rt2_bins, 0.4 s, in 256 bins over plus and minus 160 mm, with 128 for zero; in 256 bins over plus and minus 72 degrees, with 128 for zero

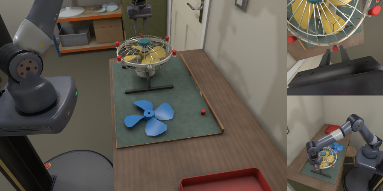R 461 421 1019, 0 1 -100, -99 -12 0, 31. Base. Camera 474 -633 1465, -1 77 -64, 100 -2 -4

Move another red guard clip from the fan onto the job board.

0 128 127 117 128 128 128 182 128 128 128
